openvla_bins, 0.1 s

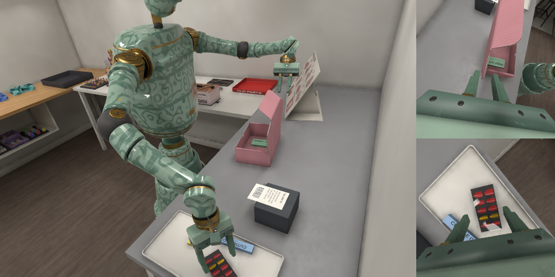R 29 326 659, 24 93 29, -87 34 -37, 75. L 347 -223 1123, -15 99 -6, -91 -12 39, 27. Base. Camera 671, -13 -84 -52

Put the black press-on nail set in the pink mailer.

129 134 130 128 128 128 174 128 128 128 128 128 128 63 128 128 128
